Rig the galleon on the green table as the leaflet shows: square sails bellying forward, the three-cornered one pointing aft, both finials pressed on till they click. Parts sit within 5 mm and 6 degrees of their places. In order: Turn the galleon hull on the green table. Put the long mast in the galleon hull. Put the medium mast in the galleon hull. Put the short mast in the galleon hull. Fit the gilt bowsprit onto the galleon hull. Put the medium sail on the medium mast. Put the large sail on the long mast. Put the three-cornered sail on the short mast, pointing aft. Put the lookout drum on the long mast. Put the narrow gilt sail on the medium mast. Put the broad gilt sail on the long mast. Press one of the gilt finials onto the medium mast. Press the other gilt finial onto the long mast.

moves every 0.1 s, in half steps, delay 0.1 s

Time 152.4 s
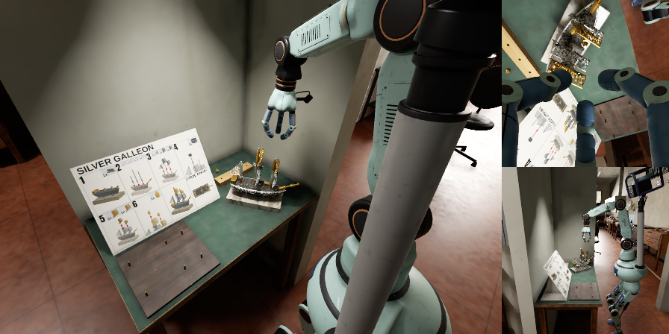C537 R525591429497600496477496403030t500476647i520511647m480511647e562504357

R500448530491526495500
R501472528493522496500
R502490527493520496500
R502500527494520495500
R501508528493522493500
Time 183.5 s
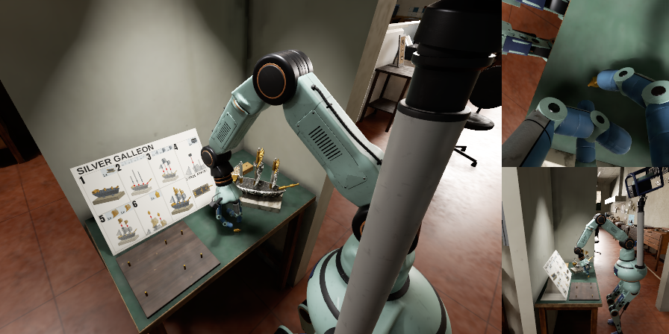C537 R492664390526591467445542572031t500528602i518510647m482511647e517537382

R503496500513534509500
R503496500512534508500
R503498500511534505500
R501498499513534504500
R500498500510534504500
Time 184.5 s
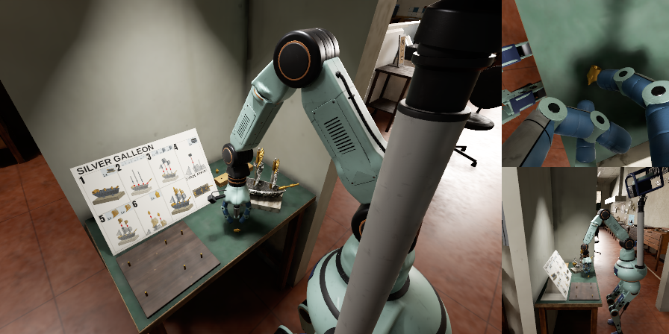C537 R493663390500598478500522598031t500529602i518510647m482511647e526526379

R501500501500536500500
R501500499500536500500
R500500500500538500500
R501500501500538500500
R501500501500536500500
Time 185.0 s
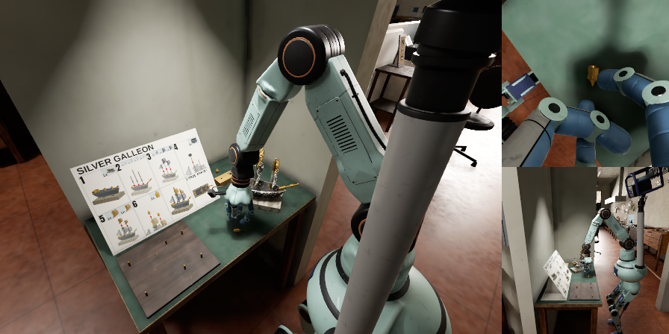C537 R493663390492598480534522592031t500528602i518510647m482511647e528525378

R500500500499536501500
R501500499496536502500
R503500500494536503500
R501502501493536504500
R503502500493536507500
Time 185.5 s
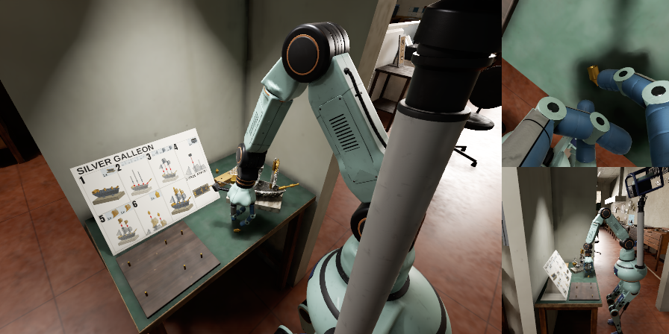C537 R493663390483597481565526572031t500528602i518510647m482511647e531524379

R501502499492534509500
R501502499489532512500
R501502501489532515500
R501502501489532517500
R501504501489530517500
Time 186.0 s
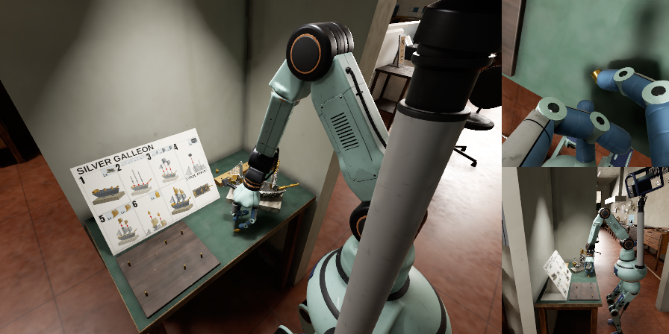C537 R493664390466592480579540546031t500529602i518510647m482511647e534524382

R504506501491530519500
R503506500491528522500
R503506503491522527500
R503508503490516531500
R503510503488514533500
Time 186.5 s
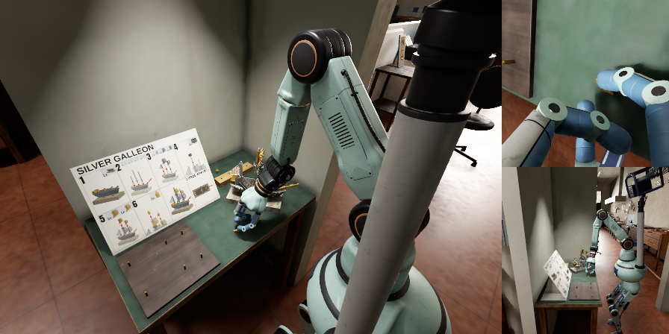C537 R493665390442580482576561524031t500529602i518510647m482511647e536529391

R503512503491510530500
R504512501494508524500
R503510500495506517500
R500506500496502510500
hold
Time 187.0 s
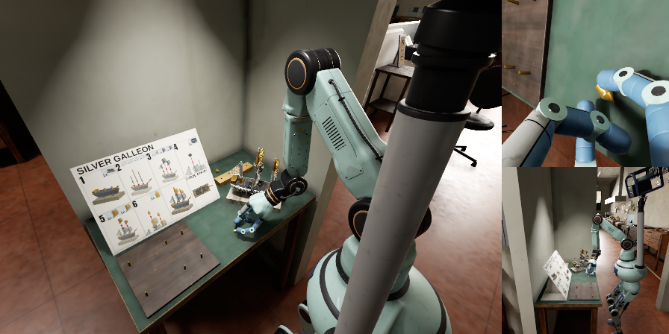C537 R493668390427566482564575515031t500528602i518510647m482511647e537538401

R500502500
hold
Ri497498500m503498500
hold
Rm503498500
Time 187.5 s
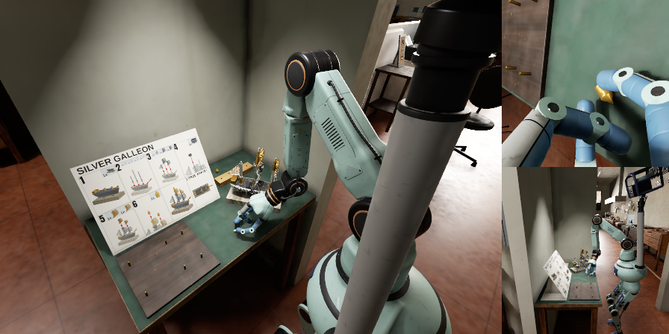C537 R493668390427565482564576515030t500529602i517510647m483510647e537540402

hold
Ri499500500
hold
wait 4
R503512497502506504500
R505522494502510507500
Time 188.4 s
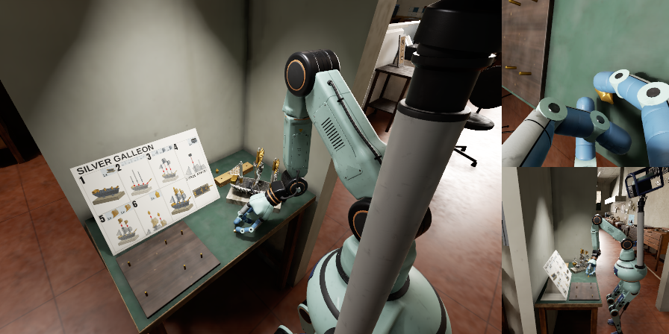C537 R493668390426565482563576515026t500528602i515509647m485509647e537540402

R503524494
R499518499500502503500
R499512499
R500506500
R500502500
